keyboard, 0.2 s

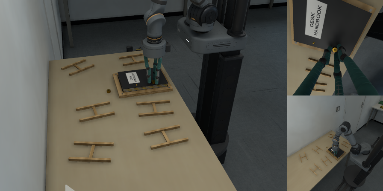R 46 761 1207, 0 100 1, 29 -1 96, 25. Base. Camera 814, 0 58 82, 100 0 0

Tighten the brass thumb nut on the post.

> k1 q24 x11
